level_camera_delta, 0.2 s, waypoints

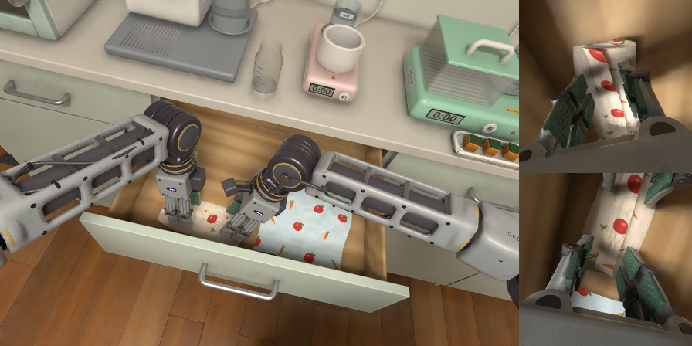R 31 635 284, -35 93 -6, 18 14 97, 43. L -83 641 312, 4 99 -14, 19 13 97, 45. Camera 1354, 11 83 54, 99 -13 0

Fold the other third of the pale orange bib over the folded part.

R501502500500500500500 L500502499500500500500
